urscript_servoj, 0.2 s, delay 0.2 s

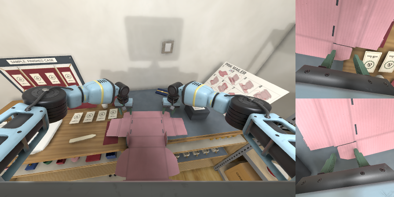R joints 87 19 -96 59 89 -73 39, 572 -146 40, 0 9 -100, -1 100 9, 56. L joints 95 17 -111 60 97 -69 44, 569 153 42, 0 1 -100, -1 100 1, 56. Torso joints 511. Base. Head 0 41. Camera 107 -1 584, 75 0 -66, 0 -100 0
servoj([1.5269, 0.3385, -1.6718, 1.0269, 1.5609, -1.2743, 0.6794]) # right
rq_move(125) # right
servoj([1.6575, 0.2995, -1.9389, 1.0535, 1.6931, -1.2038, 0.7593]) # left
rq_move(125) # left
set_torso([0.511])
set_base([0.000, 0.000, 0.0000])
set_head([-0.0017, 0.7202])

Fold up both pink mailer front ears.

servoj([1.4976, 0.3194, -1.6764, 0.9846, 1.5519, -1.2479, 0.6587]) # right
servoj([1.6381, 0.2745, -1.9756, 1.0132, 1.7102, -1.1685, 0.7423]) # left
set_base([0.000, 0.000, 0.0001])
